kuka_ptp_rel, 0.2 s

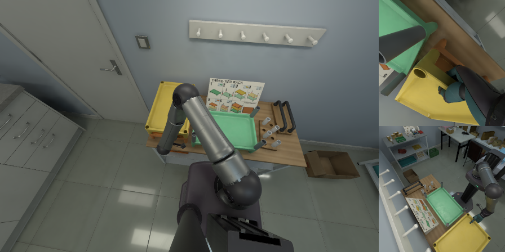R joints -40 74 27 105 -122 70 -22, 419 318 166, 100 0 -4, -4 -2 -100, 0, tips 16 49 120, 20 62 125, 4 62 124, -12 62 121, -27 63 109. Torso joints 871. Base. Camera 8 166 958, 48 7 -88, 14 -99 0

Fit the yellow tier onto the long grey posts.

PTP_REL {A1 0.25, A2 -1.31, A3 0.36, A4 0.91, A5 0.58, A6 -0.04, A7 -0.42}
